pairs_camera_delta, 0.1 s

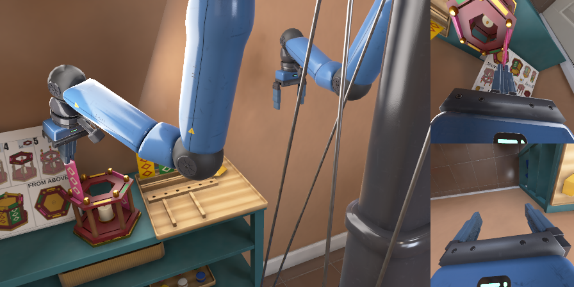R 269 -148 1242, 5 90 44, -91 23 -36, 94. L -372 32 856, -28 71 64, -61 38 -69, 2. Base. Camera 1450, -5 -89 -44

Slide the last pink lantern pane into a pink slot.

L: position x=+0 y=+3 z=+1 grip=-2 | base forward=+0 left=+0 turn_left=+0.0
